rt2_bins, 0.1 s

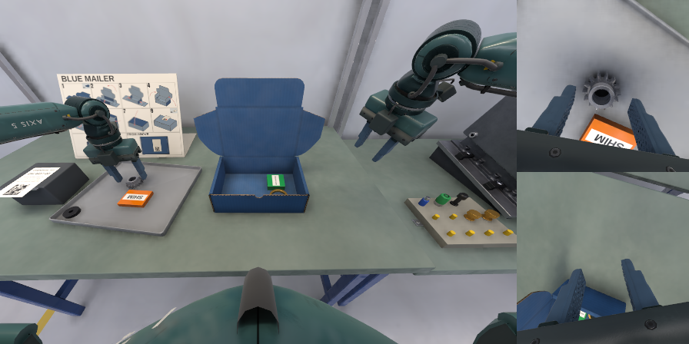R 465 -271 172, 25 -1 -97, -84 -50 -21, 43. L 513 401 38, 0 0 -100, 18 -98 0, 62. Base. Head 0 41. Camera 113 0 407, 75 0 -66, 0 -100 0

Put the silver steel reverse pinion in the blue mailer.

0 128 128 128 128 128 128 155 128 128 123 128 128 128 111 128 128 128 128 128
